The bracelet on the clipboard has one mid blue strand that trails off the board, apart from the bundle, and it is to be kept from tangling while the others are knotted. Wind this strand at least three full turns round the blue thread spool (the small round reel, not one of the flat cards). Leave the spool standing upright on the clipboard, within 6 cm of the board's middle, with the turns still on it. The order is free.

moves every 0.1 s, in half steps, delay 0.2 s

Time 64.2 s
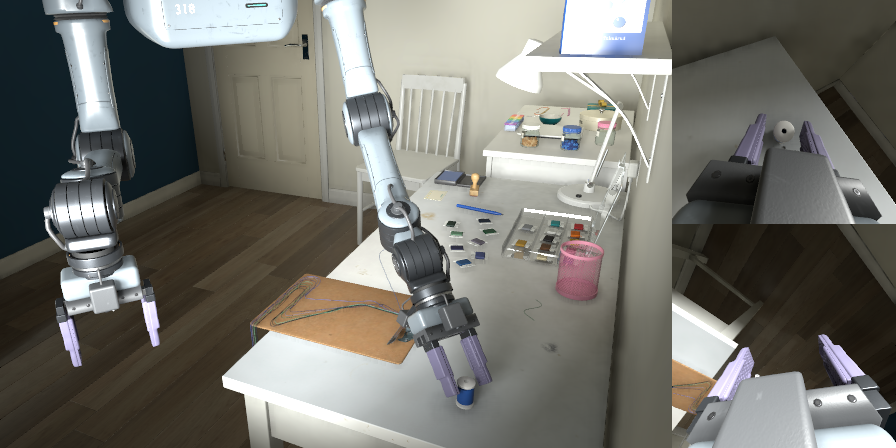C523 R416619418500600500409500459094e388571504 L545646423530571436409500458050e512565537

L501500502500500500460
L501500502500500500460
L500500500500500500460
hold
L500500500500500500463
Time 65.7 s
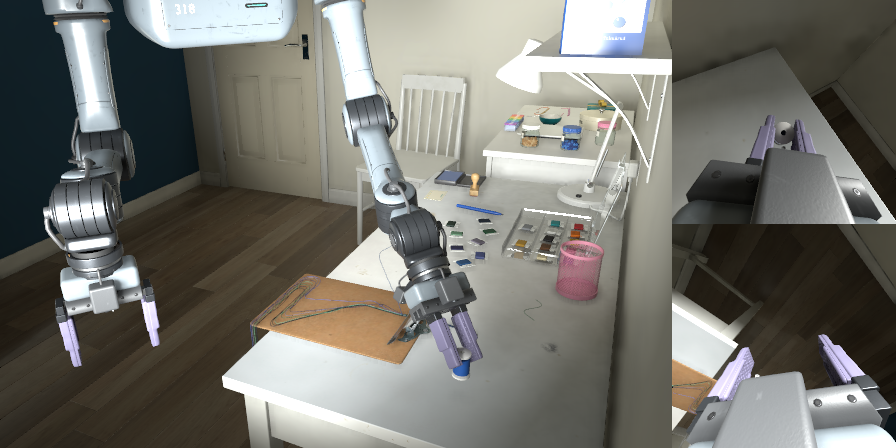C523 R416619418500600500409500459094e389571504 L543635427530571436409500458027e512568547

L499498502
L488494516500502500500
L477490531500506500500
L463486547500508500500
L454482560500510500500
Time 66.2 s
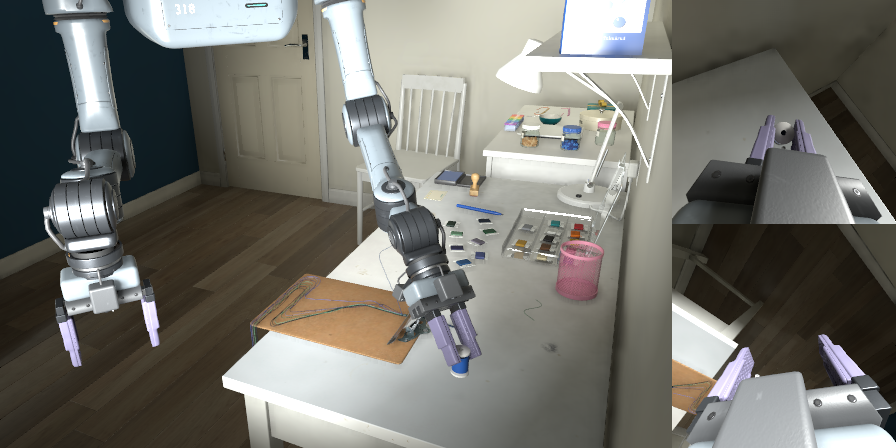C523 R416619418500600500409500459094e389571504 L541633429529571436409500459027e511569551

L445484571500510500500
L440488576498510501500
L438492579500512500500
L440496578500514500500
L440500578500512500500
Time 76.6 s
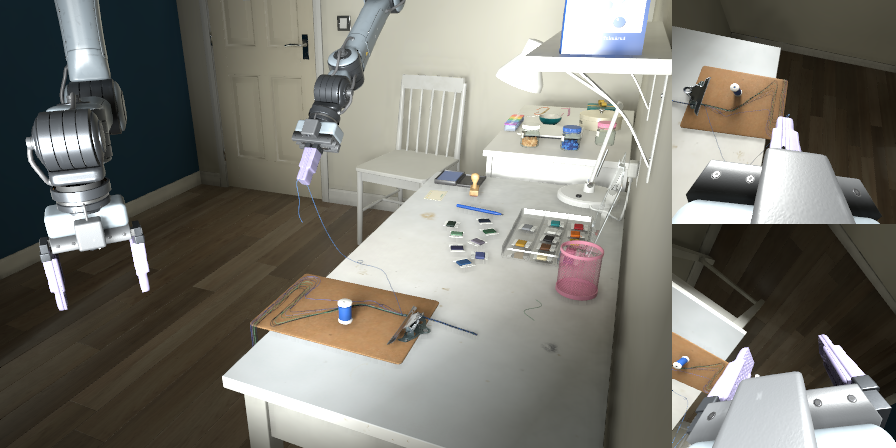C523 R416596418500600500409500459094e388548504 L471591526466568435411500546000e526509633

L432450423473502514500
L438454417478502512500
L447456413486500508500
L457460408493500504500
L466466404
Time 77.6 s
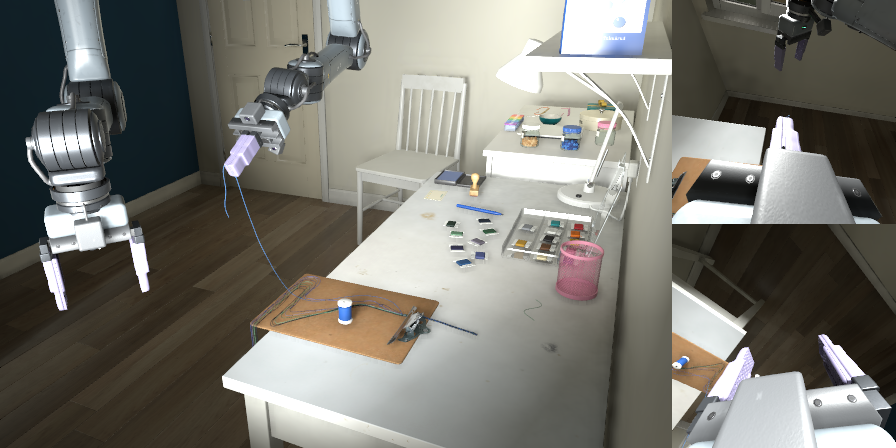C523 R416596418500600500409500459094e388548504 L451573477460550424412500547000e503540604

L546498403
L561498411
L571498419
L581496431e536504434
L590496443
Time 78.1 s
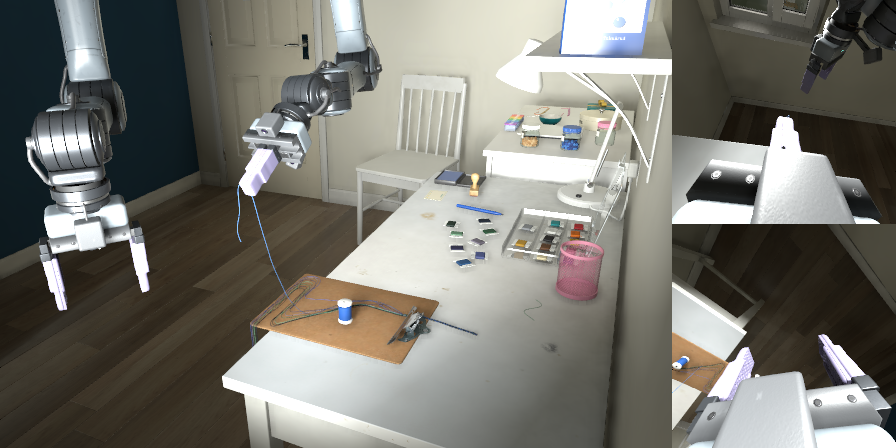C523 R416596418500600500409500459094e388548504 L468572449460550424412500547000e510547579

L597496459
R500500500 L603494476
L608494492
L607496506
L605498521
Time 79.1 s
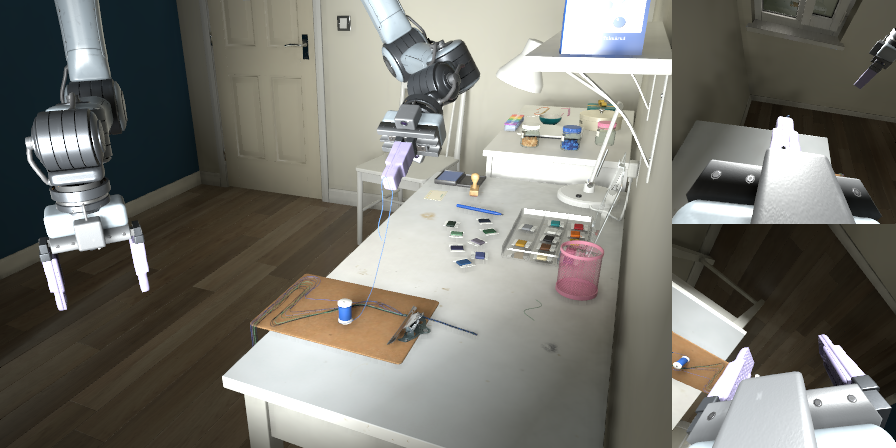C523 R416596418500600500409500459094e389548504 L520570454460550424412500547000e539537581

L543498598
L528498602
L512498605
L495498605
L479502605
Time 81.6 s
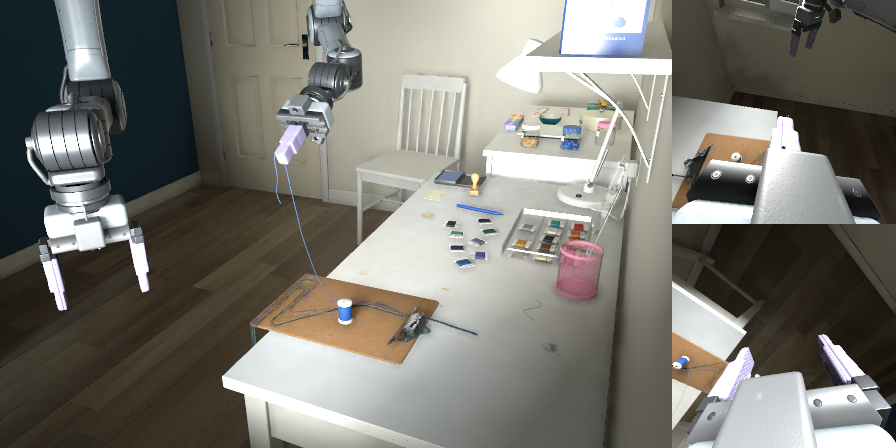C523 R416596418500600500409500459094e388548504 L470573499460550424412500547000e491524626

hold
hold
hold
hold
hold
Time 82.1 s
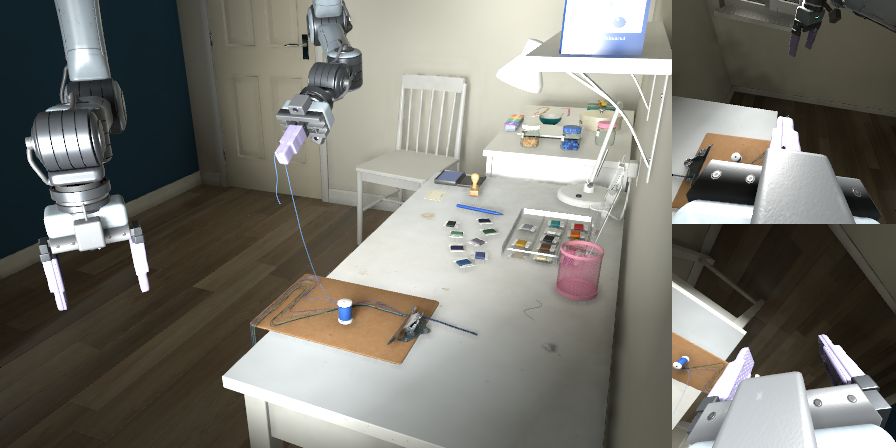C523 R416596418500600500409500459094e388548504 L470573499460550424412500547000e491524626

hold
hold
hold
hold
hold
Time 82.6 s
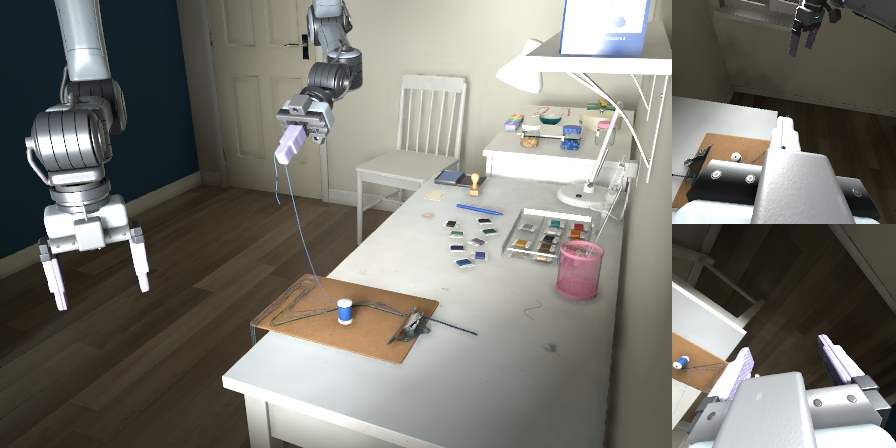C523 R416596418500600500409500459094e388548504 L470573499460550424412500547000e491524626

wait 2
L491502475
L482504449e480540456
L485506421e482554432
L493508406e496562414
L514510399e513562403
L533510400e527556402
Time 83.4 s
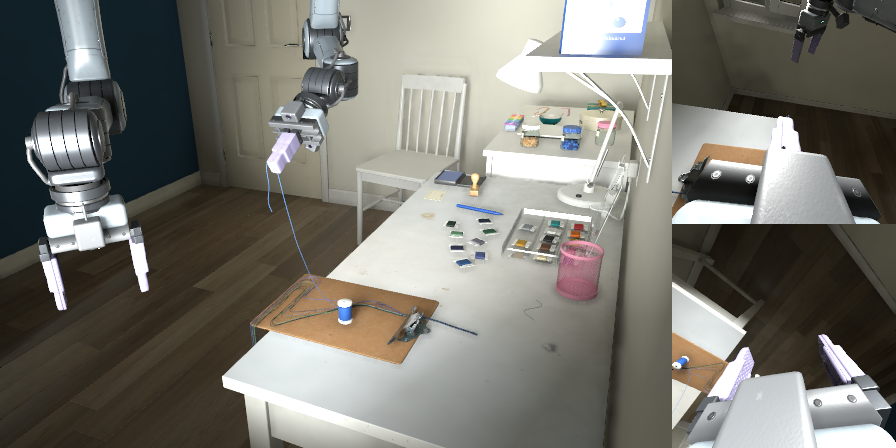C523 R416596418500600500409500459094e388548504 L468575483460550423412500547000e489535612

L556508408500500500500e543544406
L572508421e553532413
L587508439
L599506459
L605506482
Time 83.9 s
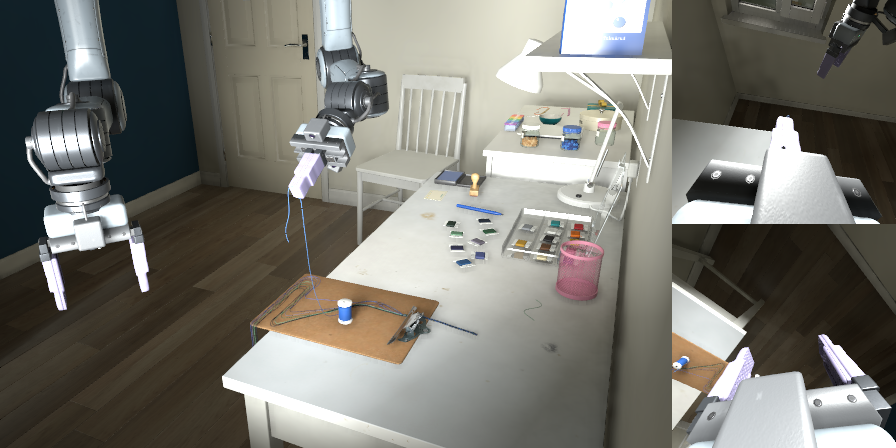C523 R416596418500600500409500459094e388548504 L485577460459550424412500547000e501546588

L606508502
L602508526
L595508547e545482529
L579510570e530478550
L562510585e522474567
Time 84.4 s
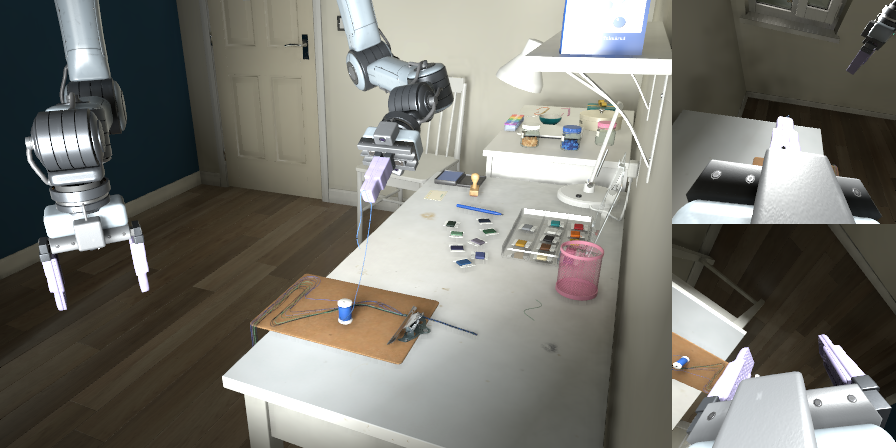C523 R416596418500600500409500459094e388548504 L513579463460550423412500547000e518544587

L543510598e507470579
L522508604e489466584
L495510605
L473510600
L450510592
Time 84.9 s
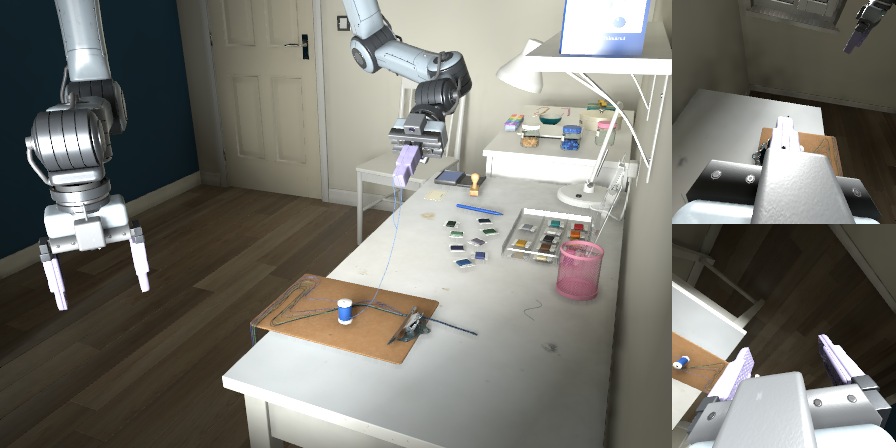C523 R416596418500600500409500459094e389548504 L522582490460550424412500547000e518535609

L431510581
L415510562
L404508542e417474539
L395508518
L393510494
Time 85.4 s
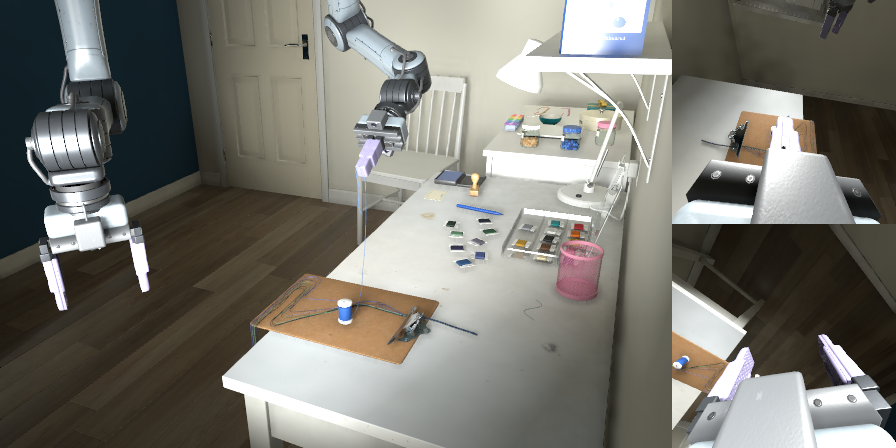C523 R416596418500600500409500459094e389548504 L502584510460550424412500547000e499525626

L399510469
L407510448
L423508428e449534449
L441508412e460544434
L465508400e479550423
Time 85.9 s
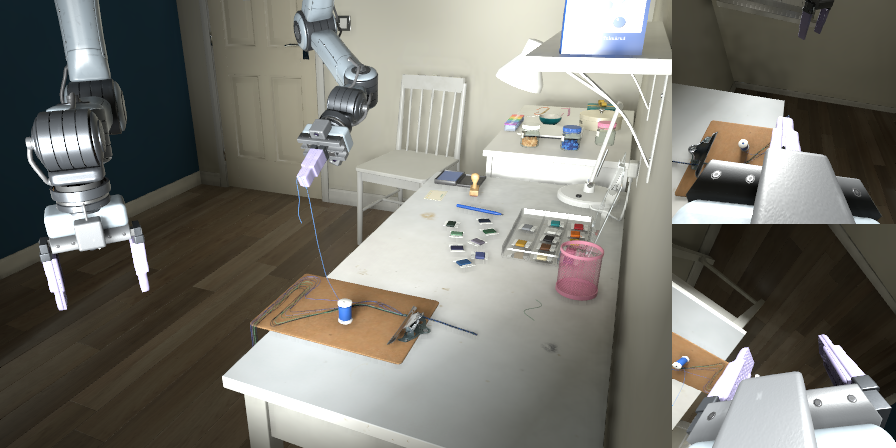C523 R416596418500600500409500459094e388548504 L475587499459550423412500547000e481528620

L486508396e498554416
L514508397e517552410
L536510401e534548410
L559508412e547540415
L578508427e558532424
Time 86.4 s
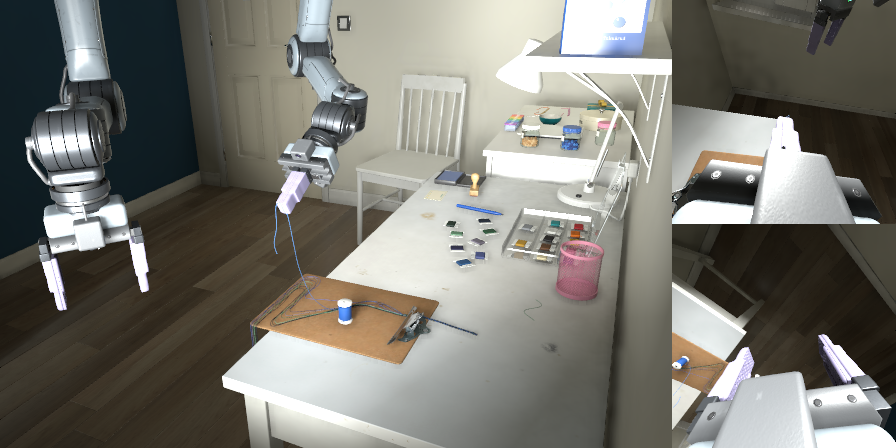C523 R416596418500600500409500459094e388548504 L476590469459550423412500547000e483542596

L594510450
L602510472
L605508499
L603510522
L595510547e551492519
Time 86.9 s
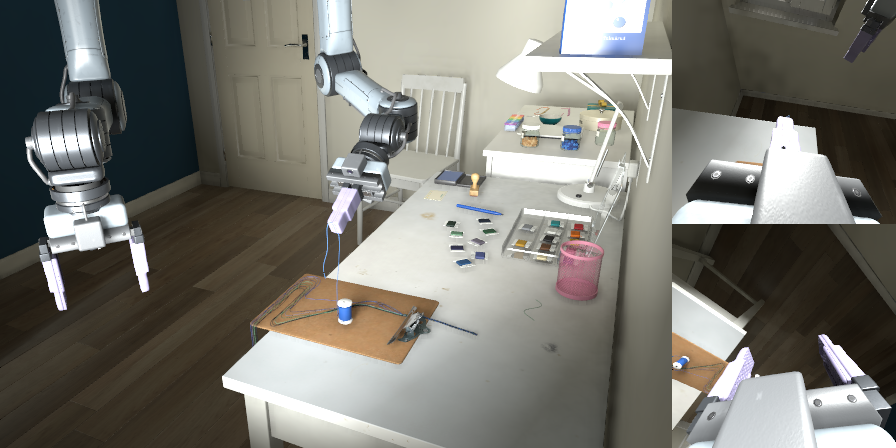C523 R416596418500600500409500459094e388548504 L500592460459550424412500547000e501548582

L582510565
L562510585
L543510598
L515510604
L491510604e469472579
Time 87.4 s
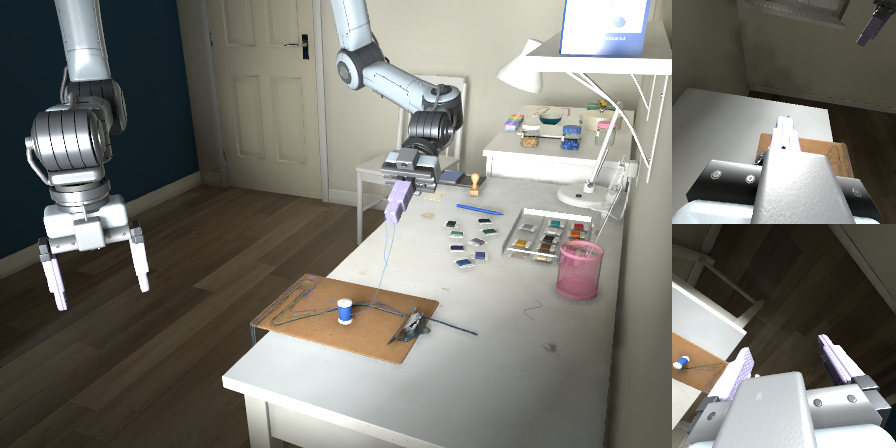C523 R416596418500600500409500459094e389548504 L520595480459550424412500547000e511543594

L464510599e452470575
L441510588e440466570
L421512569e431468558
L408512550
L397510524
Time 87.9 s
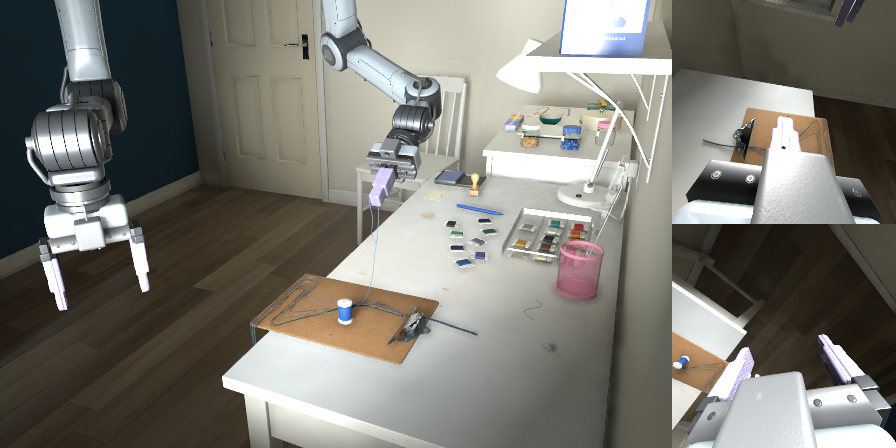C523 R416596418500600500409500459094e389548504 L508597505460550424412500547000e497535614

L394508499
L399510471
L408510450e438508469
L424510427
L443510412
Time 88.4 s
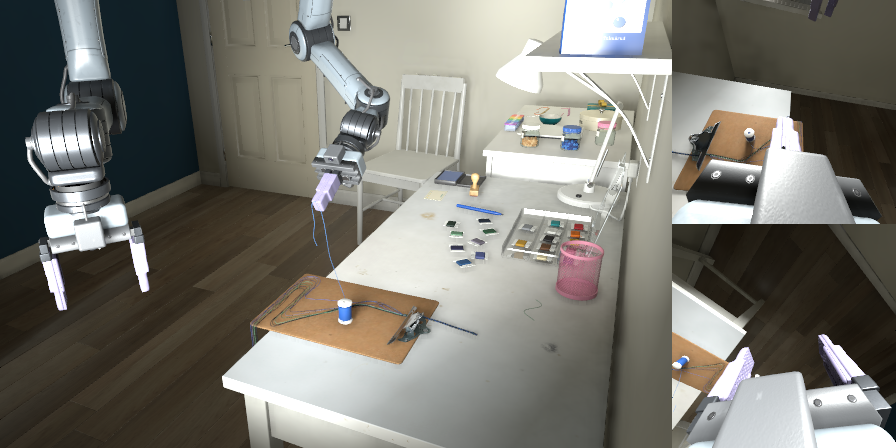C523 R416596418500600500409500459094e388548504 L481600502460550423412500547000e478532614

L472508402
L492508403
L509508419e511532433
L517506441
L513502470
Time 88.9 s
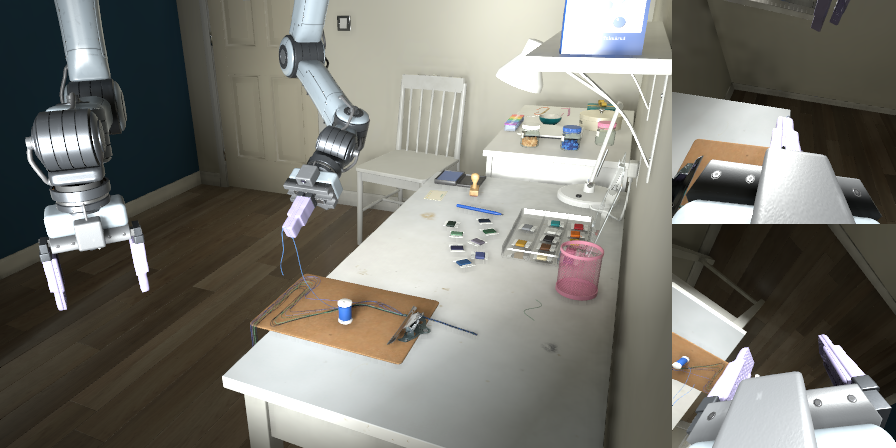C523 R416596418500600500409500459094e388548504 L474603477459550423412500547000e477541595

hold
hold
hold
hold
hold
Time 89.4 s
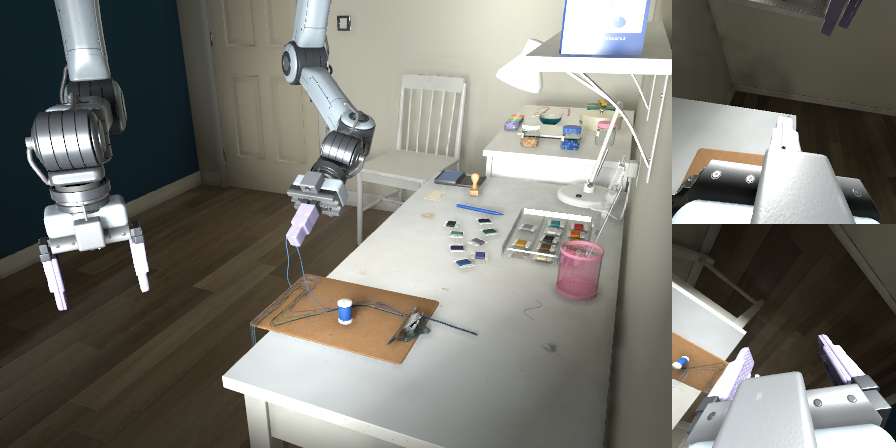C523 R416596418500600500409500459094e388548504 L476603473459550424412500547000e478543592

L500500500
hold
hold
hold
hold
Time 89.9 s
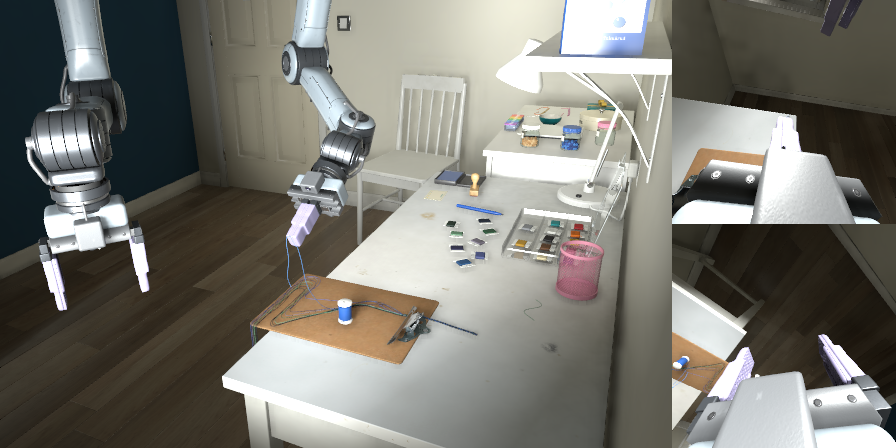C523 R416596418500600500409500459094e388548504 L476603473459550424412500547000e478543592

hold
hold
L512502482
L528506466
L552508453
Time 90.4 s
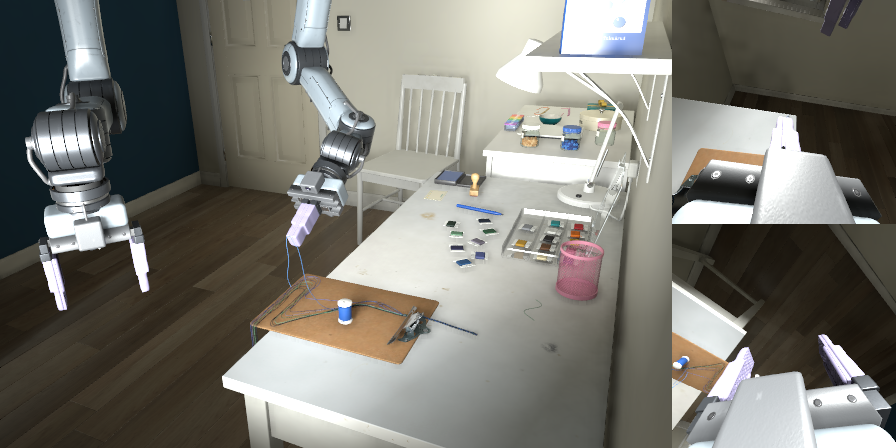C523 R416596418500600500409500459094e388548504 L477603472459550424412500547000e479544591

L570510454
L590510465
L599512484e565512464
L602514510502500499500e562504483
L596512534503500497500e557498505
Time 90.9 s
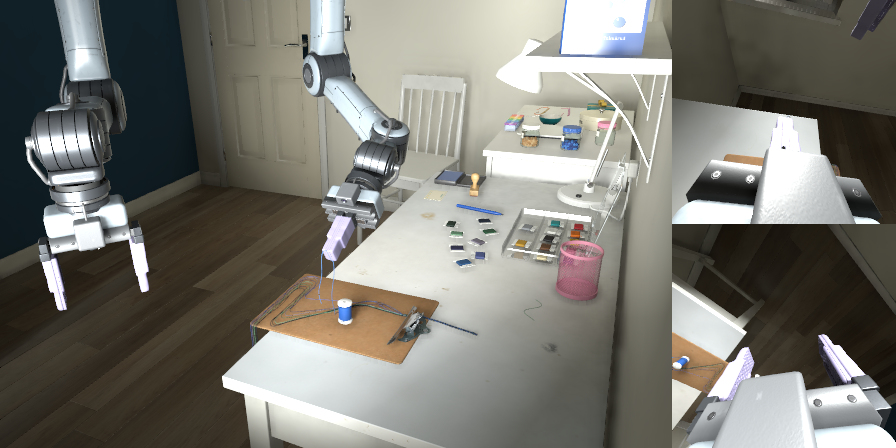C523 R416596418500600500409500459094e388548504 L498606462459550423412500547000e495548579

L583512561505500497500
L565512580507500496500
L540512595507500496500
L515512602507500496500
L484512602507500496500e468478575
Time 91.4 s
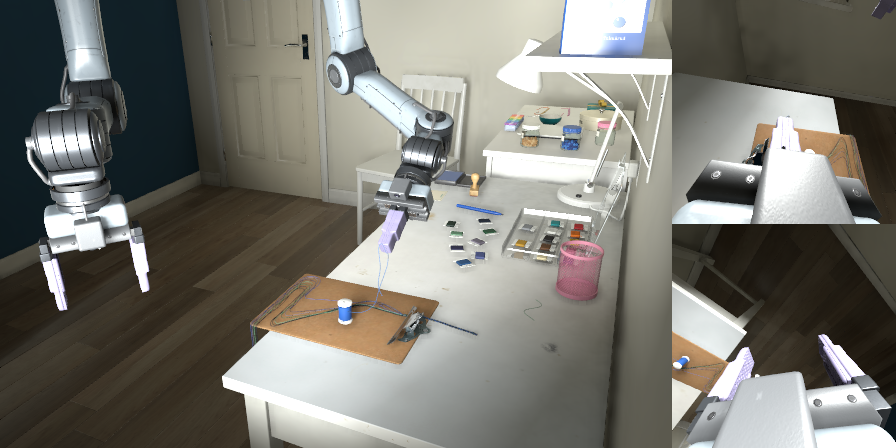C523 R416596418500600500409500459094e388548504 L517609480461555426412500547000e505546589

L459512594507500496500e450476569
L433512576507500496500
L418512557505500497500
L406512527505500497500
L399514500507500496500
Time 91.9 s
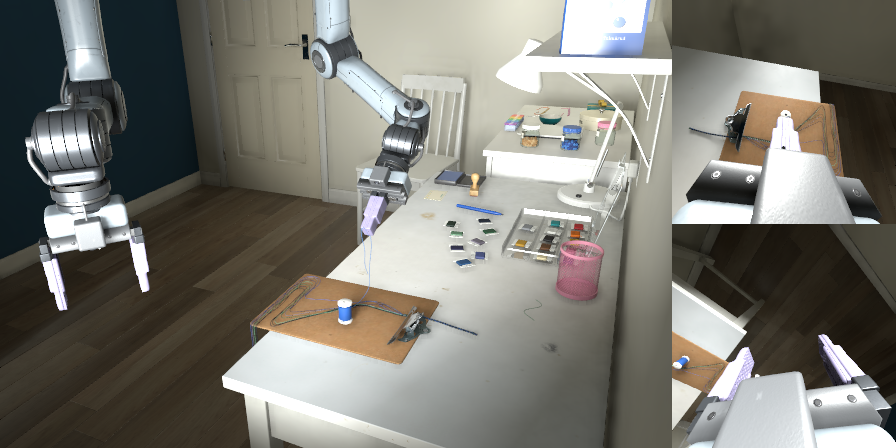C523 R416596418500600500409500459094e389548504 L504613503463561430412500547000e491539607

L403518472508500498500e432496485
L414522451506500498500e443506464
L429526430505500497500
L445530418505500497500
L465536410505500497500
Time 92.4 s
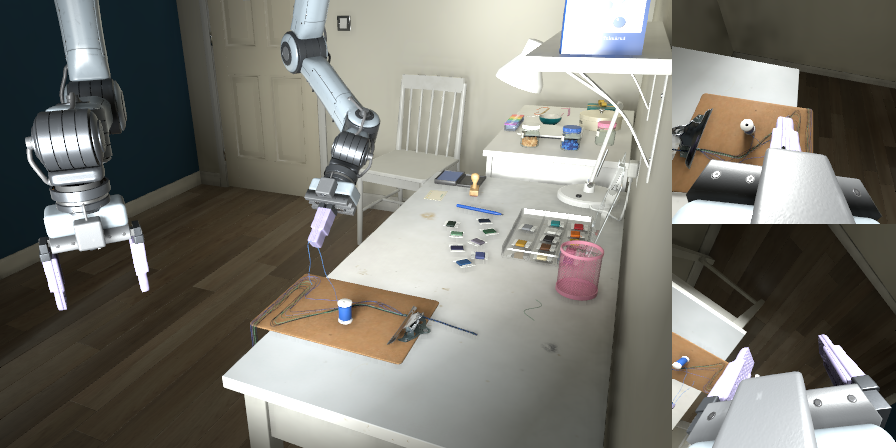C523 R416596418500600500409500459094e388548504 L480618494465567434412500547000e475538601

L481542408505500497500
L498548409505500497500
L511552416
L517550431504500499500
L521544449e524512429
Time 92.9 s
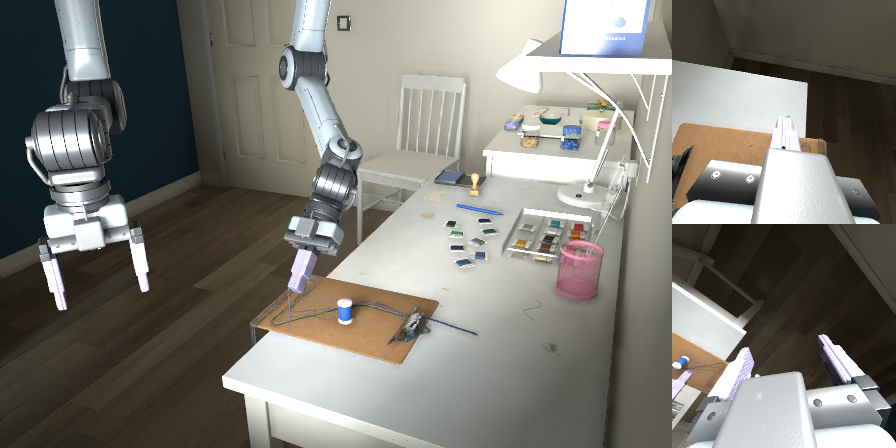C523 R416596418500600500409500459094e388548504 L476631469466570437412500547000e479546578

L517536464
L513526478500500500530
L510514491
hold
hold
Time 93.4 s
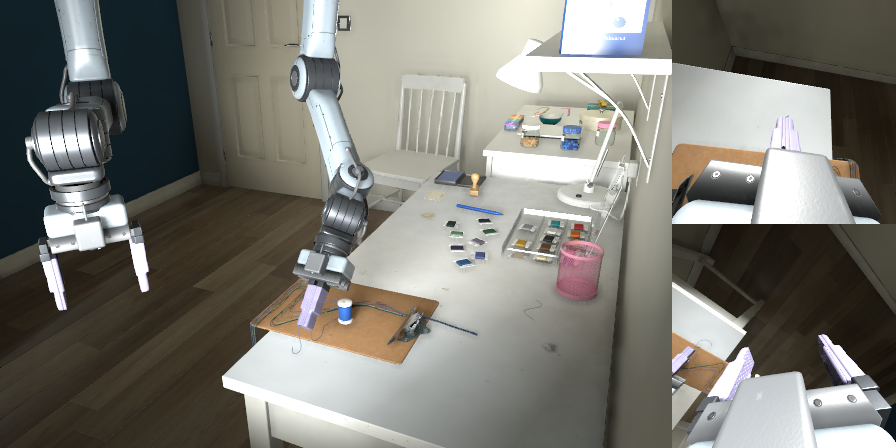C523 R416596418500600500409500459094e388548504 L480639460466571438412500547000e485548564

hold
hold
hold
hold
hold
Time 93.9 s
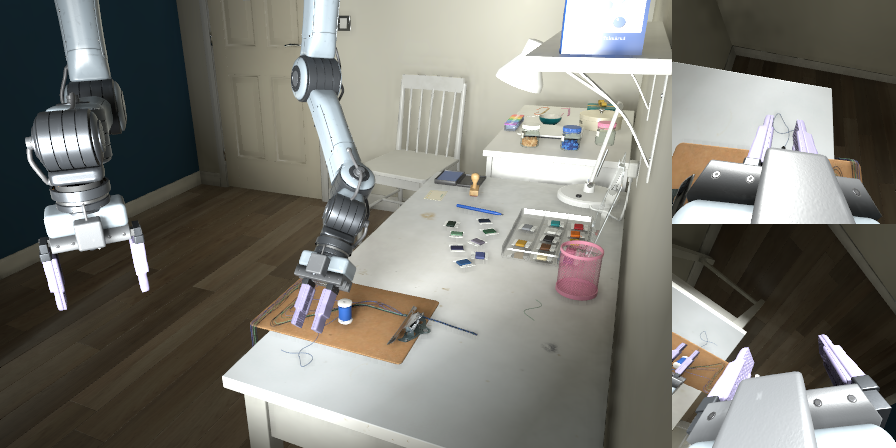C523 R416596418500600500409500459094e388548504 L480639460467571438412500547030e485548565

L499480498
L500460500
L499442504
L500428508
L503418518
L504414532e471488553
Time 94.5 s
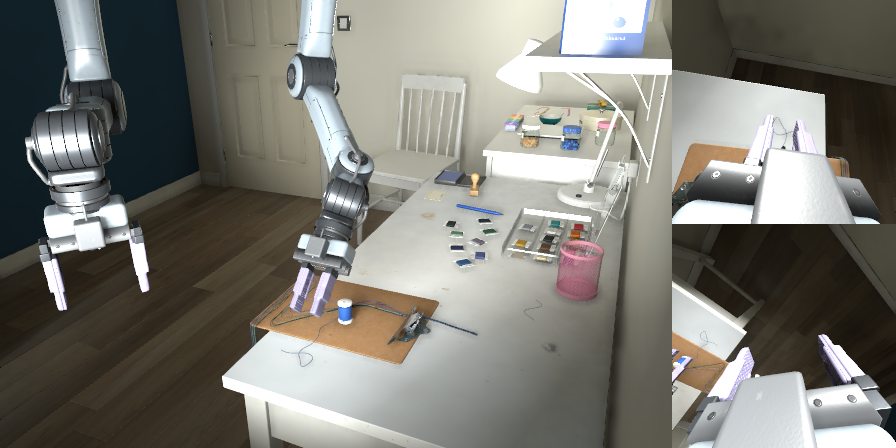C523 R416596418500600500409500459094e389548504 L480627461467571438412500547030e481548571

L506418546e469484556
L508424552
L508436554
L510448551
L507462540
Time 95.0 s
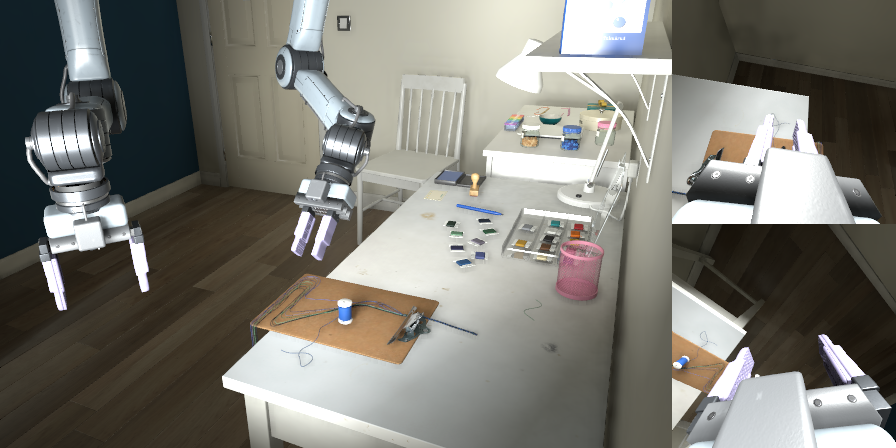C523 R416596418500600500409500459094e389548504 L482605473467571438412500547030e475544587

L503476528
L502488514
hold
L500500500
hold
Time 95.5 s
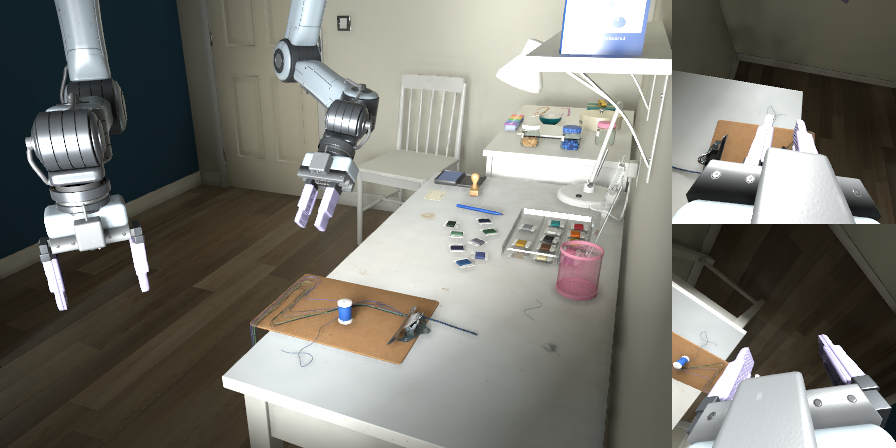C523 R416596418500600500409500459094e388548504 L483599480467571438412500547030e474542592

hold
hold
hold
hold
hold
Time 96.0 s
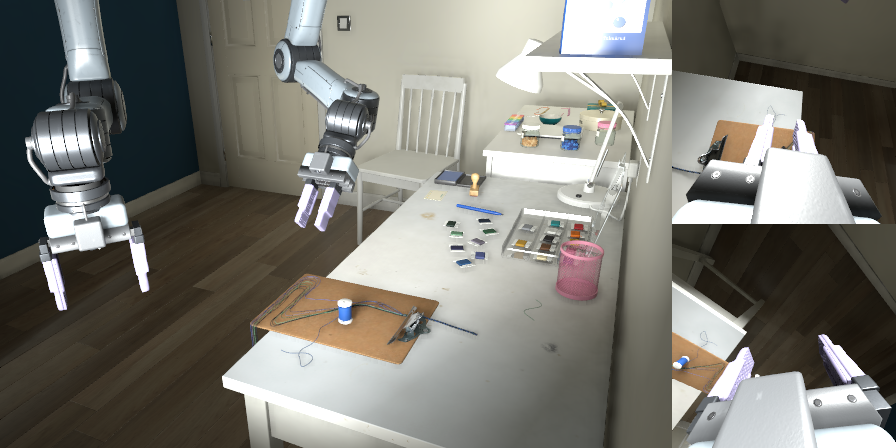C523 R416596418500600500409500459094e388548504 L483599480467571438412500547030e474542592

hold
hold
hold
hold
hold
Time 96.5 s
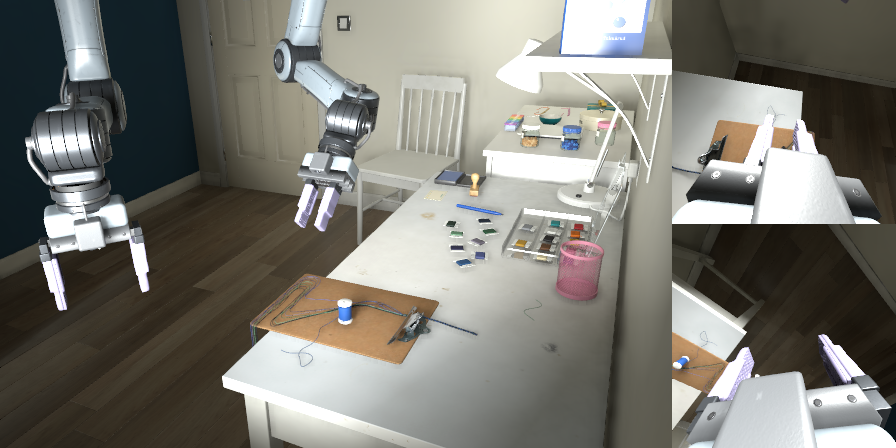C523 R416596418500600500409500459094e388548504 L483599480467571438412500547030e474542592

done
